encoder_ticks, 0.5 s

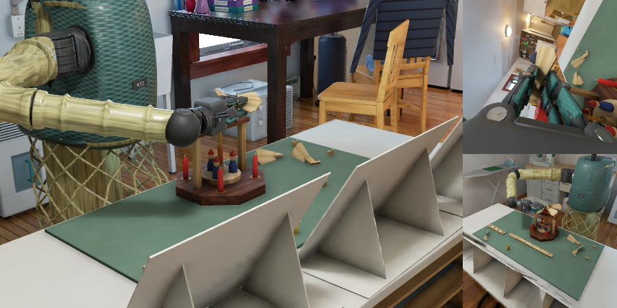R joints 94 60 77 102 5 -56 -10, 709 -137 248, -13 99 -2, 0 -2 -100, 21. Torso joints 573. Base. Camera 1743 -1377 702, -61 72 -34, 77 64 -2
3118,2729,2928,3207,2104,1410,1932,21,573,0,0,2048

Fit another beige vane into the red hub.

3116,2646,2924,3114,2096,1230,1935,13,573,0,0,2048
